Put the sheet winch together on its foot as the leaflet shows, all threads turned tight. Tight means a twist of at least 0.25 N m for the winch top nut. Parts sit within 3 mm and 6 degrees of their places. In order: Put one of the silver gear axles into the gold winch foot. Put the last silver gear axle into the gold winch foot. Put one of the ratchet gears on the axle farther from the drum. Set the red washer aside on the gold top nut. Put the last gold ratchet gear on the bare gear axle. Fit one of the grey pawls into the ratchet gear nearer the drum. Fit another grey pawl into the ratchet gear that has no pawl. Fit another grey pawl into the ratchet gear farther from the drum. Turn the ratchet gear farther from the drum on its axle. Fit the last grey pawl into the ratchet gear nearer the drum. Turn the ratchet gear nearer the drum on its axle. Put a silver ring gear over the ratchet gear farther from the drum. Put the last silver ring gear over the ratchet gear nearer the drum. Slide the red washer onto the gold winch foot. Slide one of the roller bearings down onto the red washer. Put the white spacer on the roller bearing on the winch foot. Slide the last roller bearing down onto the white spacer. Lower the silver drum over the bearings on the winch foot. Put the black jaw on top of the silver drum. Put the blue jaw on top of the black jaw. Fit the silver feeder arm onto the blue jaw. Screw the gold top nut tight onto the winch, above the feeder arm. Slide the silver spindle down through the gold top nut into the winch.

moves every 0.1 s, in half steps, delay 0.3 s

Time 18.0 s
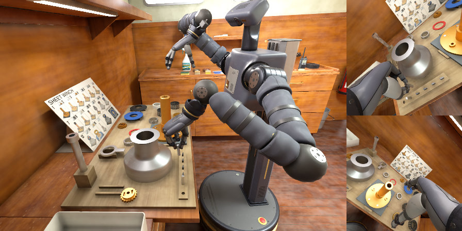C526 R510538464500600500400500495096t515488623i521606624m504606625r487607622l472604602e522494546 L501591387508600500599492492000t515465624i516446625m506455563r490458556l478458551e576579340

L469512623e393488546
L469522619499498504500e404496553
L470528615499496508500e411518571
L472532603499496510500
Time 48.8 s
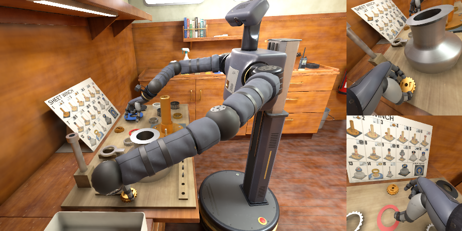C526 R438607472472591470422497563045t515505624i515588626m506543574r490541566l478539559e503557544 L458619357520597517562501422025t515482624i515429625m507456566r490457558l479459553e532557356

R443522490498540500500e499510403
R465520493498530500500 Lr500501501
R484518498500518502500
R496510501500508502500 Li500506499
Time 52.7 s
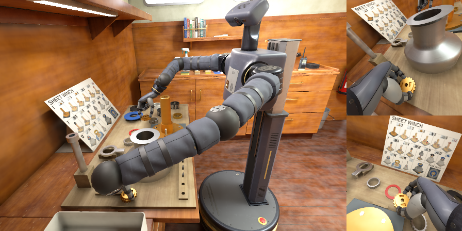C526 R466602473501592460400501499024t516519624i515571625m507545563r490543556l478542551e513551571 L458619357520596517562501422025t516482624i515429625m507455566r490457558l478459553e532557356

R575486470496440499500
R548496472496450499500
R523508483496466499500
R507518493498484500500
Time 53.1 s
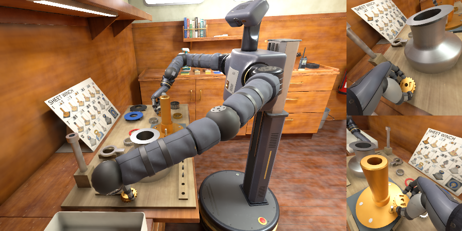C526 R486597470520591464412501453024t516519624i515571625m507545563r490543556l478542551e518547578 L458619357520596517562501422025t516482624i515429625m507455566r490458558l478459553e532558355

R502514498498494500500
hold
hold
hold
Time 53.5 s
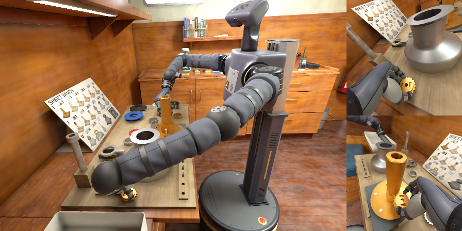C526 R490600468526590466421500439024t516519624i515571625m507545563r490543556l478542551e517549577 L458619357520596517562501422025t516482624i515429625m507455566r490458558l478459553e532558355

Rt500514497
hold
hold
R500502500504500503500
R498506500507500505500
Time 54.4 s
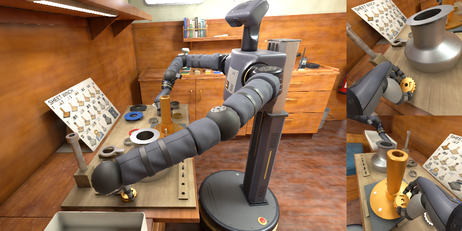C526 R489601468524592469421500439024t514519624i515571625m507545563r490543556l478542551e516549576 L458619357520596517562501422025t516482624i515429625m507455566r490458558l478459553e532558355

R500512500
R500516500e498498498
R502522500e499506496
R500524500e500512500
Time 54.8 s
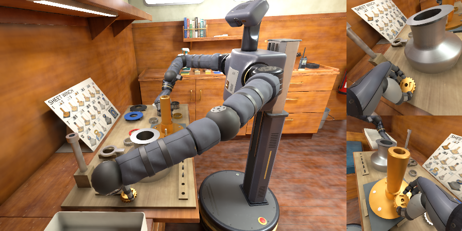C526 R489602468523592469421500439024t514519624i515571625m507545563r490543556l478542551e516550576 L458619357520596517562501422025t515482624i515429625m507455566r490458558l478459553e532558355

R500524502
R500520502
R500512500
hold
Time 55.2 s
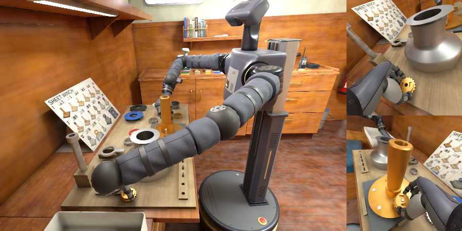C526 R490607468523592469421500439024t514519624i515571625m507545563r490543556l478542551e516552576 L458619357520596517562501422025t515483624i515429625m507455566r490458558l478459553e532557356

R500500500
Lt501492499
hold
hold
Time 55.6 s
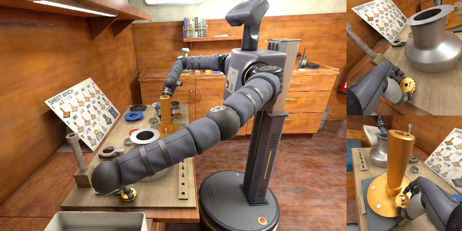C526 R490610468523592469421500439024t514519624i515571625m507545563r490543556l478542551e516553576 L458619357520596517562501422025t515483624i515429625m507455566r490458558l478459553e532557356

Rt501507499i501494499 L497478506498494498500
R500496500t499500500i500499500 L488454514497488495500
Rt500499500i500502500 L468432542497482495500
R500492502502500500500t500497500i500503500 L450428572495476493500t500495500i500504500
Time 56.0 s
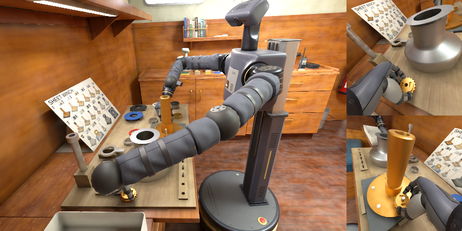C526 R489610468523592469421500439024t514519624i515571625m507545563r490543556l478542551e516553576 L458618357521596517563500423025t515483624i515429625m507455566r490458558l478459553e533556355

R489484507506500501500t500496500i500504500e498496498 L442436597493474493500t500495500i500505500m500500499r500499500l501500499e482454516
R483480508508500501500t500492500i500509500m500499503r500499502l500499501e495478495 L455458589493480495500t499499501i499502501m500501508r500501508l501502506e480462515
R489488505t501495500m500500506r500499504l501497503 L479482548t500498501i500502501
Rm500499507l501498505 Lt499498501i500503501
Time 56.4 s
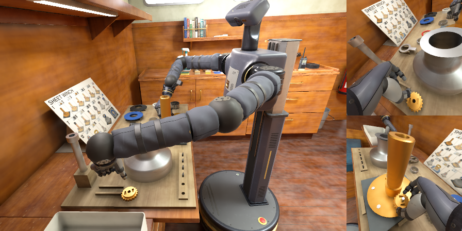C526 R489608468523593471421500439029t514516624i515575626m507545563r490543556l478542551e516552576 L449603371523596517575494434012t516473624i516436625m507455566r490458558l478459553e531548355

Rt501500500m500500506r500499506 L501500496502500500500t500496500i501505500l500500502
Rm500500505l500500502 Lt500495500i501506500
Rr500499505l500500502 Lt500495500i501506500
Rr500500502 Lt500495500i501506500
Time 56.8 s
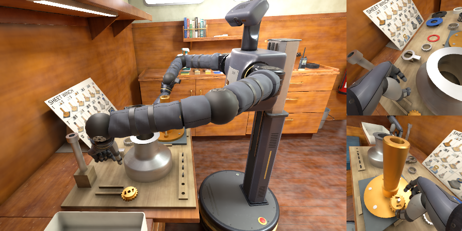C526 R487606469523593473421502439037t515511624i515582625m507544570r490541561l479539555e515549575 L446601377523596516577492437007t515471625i516440626m507456574r490459566l479461559e530545357

Rm500500501r500500502l500500502 Lt500495500i501506499
Rl500500502 Lt500499500i500502500
L500498500t500508500i498486500
Rl500500502 L500496500t500518500i498476500
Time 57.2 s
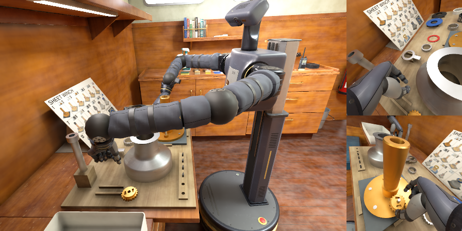C526 R487606469523593473421502439037t515511624i515582625m507544574r490541565l479539557e515549575 L446601377523596516577492437000t515465624i517447626m507456574r490459566l478461560e530546357

L500492500t500524500i499472499
L500492500t500523500i500475499
L500490500
L500486500i500493500
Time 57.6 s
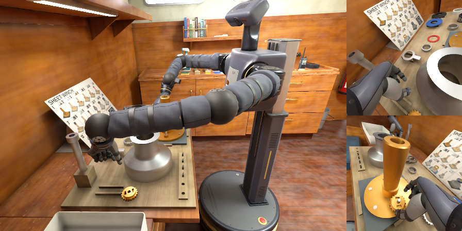C526 R487606469523593473421502439037t515511624i515582625m507544574r490541566l478539560e515549575 L446600377523596516577492437023t515480625i515426626m507456574r490459566l478461560e530545357

L500488500
hold
hold
hold
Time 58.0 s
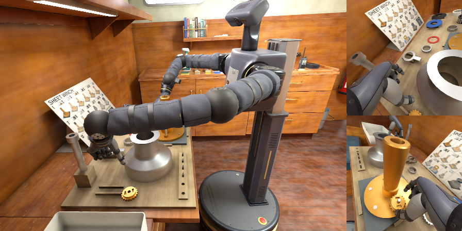C526 R487606469523593473421502439037t515511624i515582625m507544574r490541566l478539560e515549575 L446598377523596516577492437045t515494625i515411625m507456574r490459566l478461560e530544357

hold
Rt500497501i500505501
Rt500489501i500513501
Rt500482500i501518499
Rt500481498i501517497
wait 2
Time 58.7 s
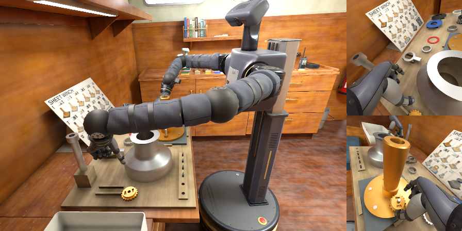C526 R487606469523593473421502439044t515507625i515589627m507544574r490541566l478539560e515549575 L446598377523596516577492437046t515495625i515412626m507456574r490459566l478461560e530544357

hold
hold
hold
hold
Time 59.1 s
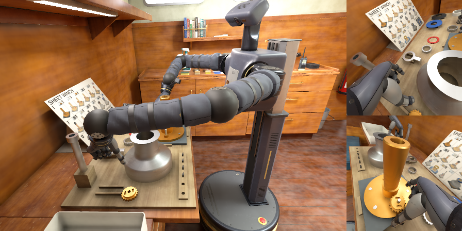C526 R487606469523593473421502439071t515488623i516605624m507544574r490541566l478539560e515549575 L446598377523596516577492437046t515495625i515412626m507456574r490459566l478461560e530544357

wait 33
R494500501502498500500t500507501i500486502 L510508487500502502500
R486502502504496503500t500511501i500482498 L520520472502506502500
R479502503504494503500t500514501i500484496 L533534452503512505500
R473504502505492505500t500511497i500487485 L543544435503516506500
R463506503507490507500t500511491i501489485 L548548432503516505500
R455510502509488507500t501513483i501490489 L542546441505514505500
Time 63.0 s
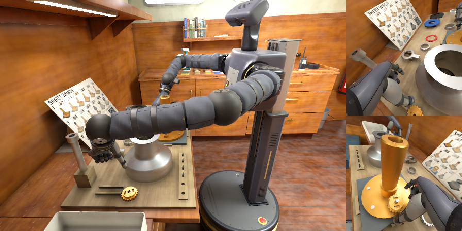C526 R485607470523594475422502437052t515499624i516587622m507544574r490541566l478539560e515549574 L450602371522596516574494433046t515495625i515412626m507456574r490459566l478461560e533547354

R450514499509488507500i501491496 L528542461503512505500
R448518497509488509500t501511490i500497499 L515534478502508502500
R448520495509488511500t499502499i500499499 L505518493
R448520495509488511500t499503499i500496499m500500498r500500498l501500498e484502470 L502506498500502500500
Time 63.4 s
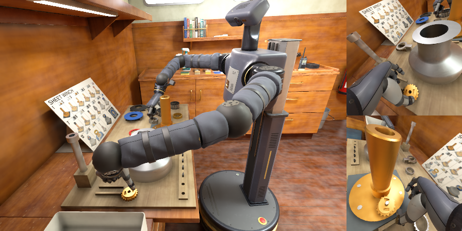C526 R475609470520597483428502431029t517515610i517574608m507544574r490541566l478539560e512549570 L459612359519597517567499426046t515495625i515412626m507456574r490459566l478461560e537553350

R448518493509488511500t500504499i500498500m499500500r499500500l501500500e483502465
R448520493507488511500m500500501e483508463
R450522493507488511500t501501499i500499500m500500501r500500501
R452520493509488511500t501503499i501496499m500500498r500500498l500500498
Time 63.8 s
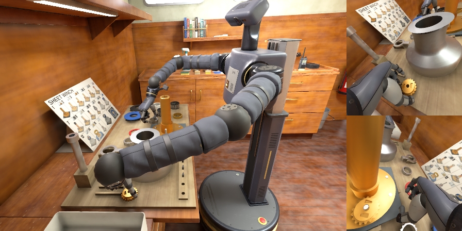C526 R464613469513599490434502425022t516520607i517570607m506544573r490540565l479539559e508550563 L459614358519597517565500424046t515495625i515412626m507456574r490459566l478461560e537555351

R458518494507488511500t500499500i500499500m500499500r501500500l500500499
R466516495505490511500t500501500i500502500m500500501l500500501
R476516497505492511500r500500501l500500501
R482514498505492509500
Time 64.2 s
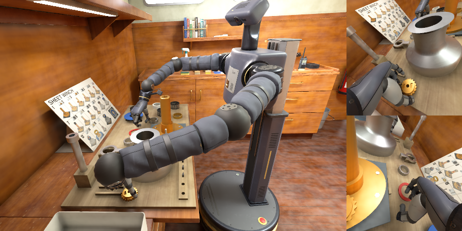C526 R453618468506600497441501419017t517523606i517568607m506544573r490540565l479539558e505553556 L459614358519597517565500424046t515495625i515412626m507456574r490459566l478461560e537554351

R490514499503494506500
R496514499
R500510500
hold
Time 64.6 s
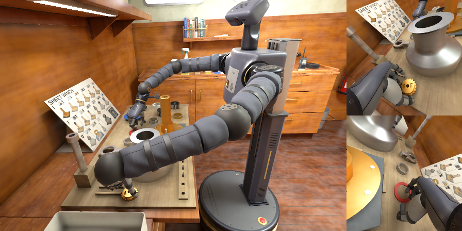C526 R449621467500600500446500416019t517523606i517571607m506544575r490540566l479539559e505555553 L459614358519597517565500424046t515495625i515412626m507456574r490459566l478461560e537554351

hold
hold
hold
hold
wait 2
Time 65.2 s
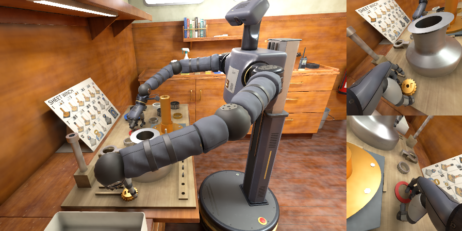C526 R449622467500600500446500416019t517523606i517571607m506544575r490540566l479539559e505555552 L459614358519597517565500424046t515495625i515412626m507456574r490459566l478461560e537554351

R500506502t500505500i500496500 L500508500t500496500i500504500
R502512502 L500516500
R502514502i500496500 L498520502i500504500
R500510500t501502500i501496500 L498518502t500497500i500505500
R500506500i501496500 L500514500t500497500
Rt500501500i500496500 L502512498500498500500i500505500
Rt500502500i500496500 Lt500497500
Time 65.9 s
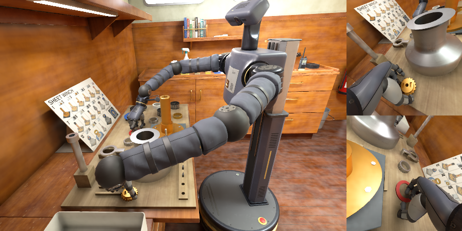C526 R449624468500600500446500416012t517528606i517567607m506544575r490540566l479539559e505557552 L459618358520597517565500424040t515491625i515416626m507456574r490459566l478461560e536556352

Rt500503500i500496500 Lt500497500i500505500
Rt500503500i500496500 Lt500497500
Rt500503500i500496500 Lt500497500
Rt500503500i500495500 Lt500496500
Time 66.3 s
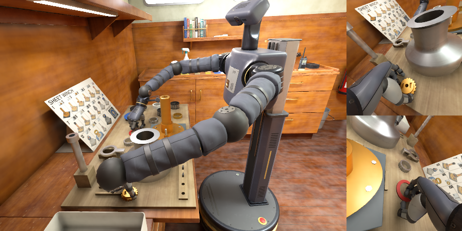C526 R449625468500600500446500416008t517530606i518562607m506544575r490540566l479539559e505557552 L459618359518597518566502425036t515488625i515418625m507456574r490459566l478461560e536557352

Rt500503500 Li500505500
Rt500503500i500495500 Lt500501500
Rt500503500i500495500 Lt500497500i500504500
Rt500500499i500499499 Lt500493499i500509500m500500498r500500498l501499498
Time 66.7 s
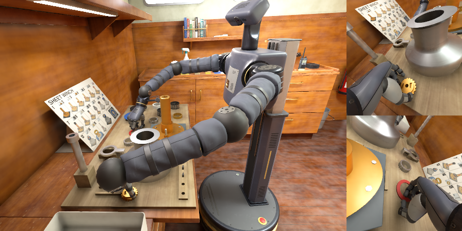C526 R449625468500600500446500416002t517534606i518557608m506544575r490540566l479539559e505557552 L458618359518597518566502425032t515485625i515418625m507456574r490459566l478461560e536557352

Rt501503498i501497497m500500497r500500498l500500498 Lt501487498i501514499m500500497r500500497
Rt501504497i501496496r500500497l501500497 Lm500500497l501499497
Rt501505498i501495498m500500497 Lt500495499i500509499m500500497r500500497
Rt500505498i501495498m500500497r500500497l501501497 Lt499495499i500507499m500500497r500500497l500500498
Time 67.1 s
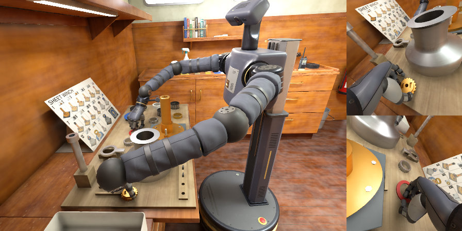C526 R449625468500600500446500416001t517534607i519556608m506544574r490540566l479539559e505557552 L459618359518597518566502425030t515482624i515418626m507456573r490459565l479461559e536557352

Rm500500497r500500497 Lt499494499i500507499m500500497l500500498
R502492500m500500497l500500498 L502492498t499493499i500509499m500500497r500500497l500500498
R504478503500498500500m500500497r500500497l500500498 L508470499500496500500t500491499i501510499m500500497l500499498e525478479
R516468516498494500500e506478527 L526450502502488502500t500490499i501511499r500499497l500499498e557462453
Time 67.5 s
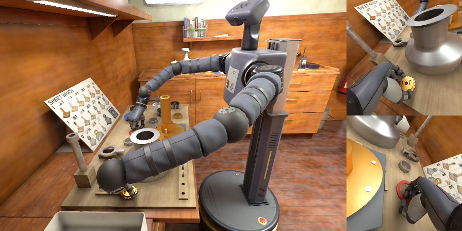C526 R449625468500600500446500416000t518534606i519556608m506544570r490540562l479540556e505557552 L459619358519597518566501425023t516478624i516425625m507456569r490459562l479460556e536557352

R541466538498490500500m500500497r500501497l500501498 L553438509503484505500t500494499i500506499m500499498e592456436
R561470555498488500500 L574432516503482505500t499504501i499498501m500500508r500501506l501502505e614464435
R559480555498490500500m500500497l500501498 L570446520503484505500t499502502i499500502r500501508l501502507
R532494531r499501499 L538476515i499500501
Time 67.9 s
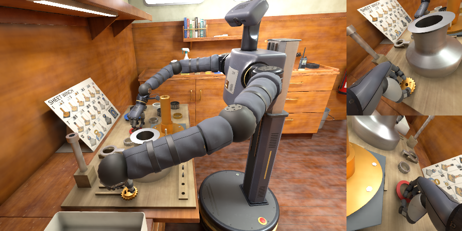C526 R450621469500600500448500415000t518534606i519556608m506544567r490540559l479540554e505555555 L461614358518597518569501427010t516470623i516434624m507456566r490459559l478459553e542553347

R505500507500498498500 Lt500498501i500504500m499500503
Rm500501499l500501499 L494504499t500495500i500506500
Ri501495497r500501499 Lt500494500
Lt500495500i501505500
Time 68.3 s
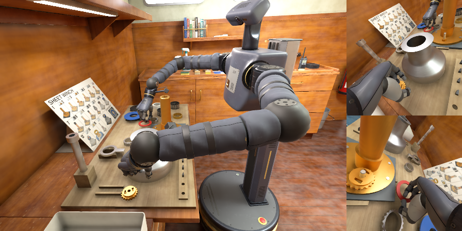C526 R461616479500600498453498412000t518534606i519556608m506544564r490541557l478541551e511551568 L474603362513597522576505435011t515471624i515435626m507456573r490460566l479461560e561548337

Lt500495500i501506500
Lt500495500i501506500
Lt500495500i501506500
Lt500499500i500504500
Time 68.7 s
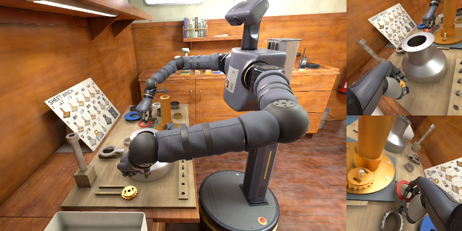C526 R461617478501600499454499411001t518534606i519556608m506545563r490542556l478542551e511551567 L473603362513597522576505435002t515465625i516441626m506457574r490460566l479461560e561548337

L502498500t500511500i499489500
L502496500t500520500i499479499
L500492500t500526500i499475500
L500492500t500524499i499474499
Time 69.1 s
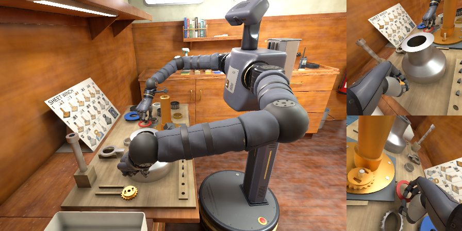C526 R461617478501600499454499411001t518534606i519556608m506545563r490542556l478542551e511551567 L473603362513597522576505435000t515462625i516446626m506457574r490460566l479461560e561548337

L500490500
L500486500
L500488500t500503500
hold
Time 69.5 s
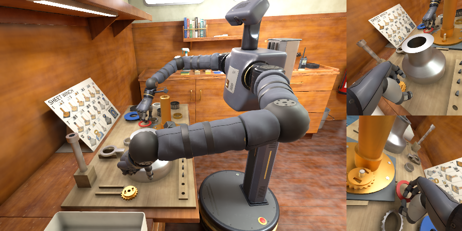C526 R461617478501600499454499411001t518534606i519556608m506545563r490542556l478542551e511551567 L473602362513597522576504435038t515489624i515417626m506456574r490460566l479461560e561547337

hold
hold
R504488503500498500500 L488510498496510501500
R513478510500496500500 L474520496493520505500
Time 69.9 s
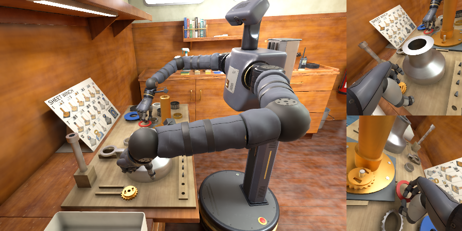C526 R461617478501600499454499411001t518534606i519556608m506545563r490542556l478542551e511551567 L473600362513597522576505435045t515495624i515412625m506456574r490460566l479461560e561547337

R538484532500492500500 L458532494489532507500
R569498554500488500500 L449540491486542510500
R589504569500486500500 L452540495486544510500
R598504576500486500500e569494582 L462538499488538511500
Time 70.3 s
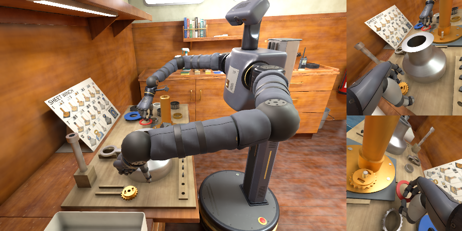C526 R465614481500600499456499410001t518534606i519556608m506545563r490542556l478542551e513550571 L468604360513598516566503425045t515495624i515412625m506456574r490460566l479461560e553549341

R602504577502484500500e576490579 L478532499491528509500
R601504575502484500500 L492528499493516505500e473506518
R595506570502486498500 L498514500498508502500e486500510
R586504564500488498500 L500504500
